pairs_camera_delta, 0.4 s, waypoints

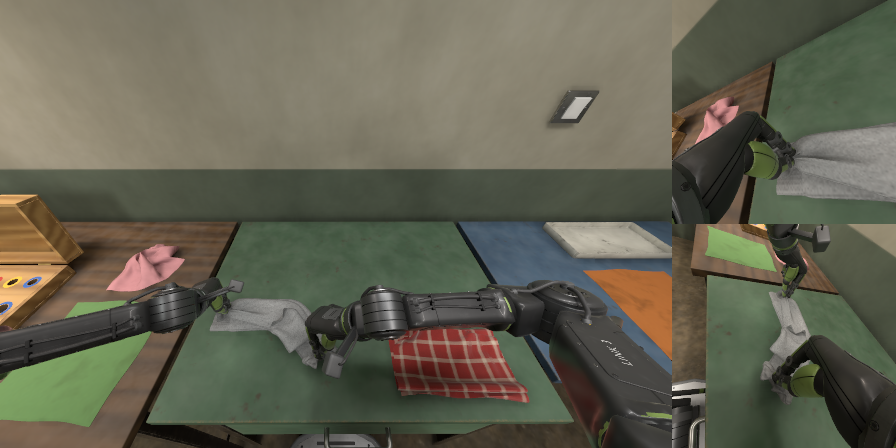R -34 278 492, -10 87 49, -78 -37 50, 0, tips 14 45 124, 24 46 124, 7 56 127, -10 43 56, -22 42 51. L -300 222 602, 7 72 69, 40 61 -68, 0, tips 14 -37 125, 23 -48 125, 5 -49 125, -10 -43 56, -22 -42 51. Base. Head 0 41. Camera 1412, 0 -75 -66

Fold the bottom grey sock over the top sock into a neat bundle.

R: position x=-53 y=-57 z=+10 rotation rx=-7.5 ry=+5.8 rz=-6.7 thumb thumb_x=+3 thumb_y=+14 thumb_z=-5 index index_x=-2 index_y=-6 index_z=-3 middle middle_x=-2 middle_y=-11 middle_z=-6 ring ring_x=+0 ring_y=+0 ring_z=+0 little little_x=+0 little_y=+0 little_z=+0 | L: position x=+0 y=+0 z=+1 grip=+1 thumb thumb_x=+2 thumb_y=-18 thumb_z=-6 index index_x=-2 index_y=+7 index_z=-3 middle middle_x=+0 middle_y=+7 middle_z=-4 ring ring_x=+0 ring_y=+0 ring_z=+0 little little_x=+1 little_y=+1 little_z=+0 | base forward=+0 left=+0 turn_left=+0.0
